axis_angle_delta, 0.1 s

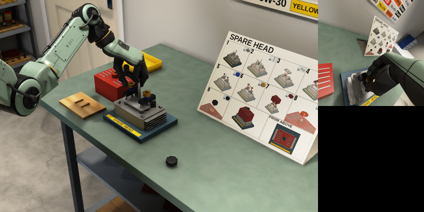R 725 21 141, 1 0 -100, 53 -85 0, 17, tips 18 38 148, 31 74 150, 8 75 149, -14 51 68. Base. Camera -167 -759 785, 68 51 -53, 59 -80 0

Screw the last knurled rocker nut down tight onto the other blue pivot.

position: 0.0 0.0 0.0; rotation: -0.03 0.96 -0.29 0.6; gripper: 1.9; thumb: 0.1 0.0 0.0; index: 0.0 0.1 0.0; middle: 0.0 0.1 0.0; ring: 0.0 -0.1 0.0
base: 0.0 0.0 0.0
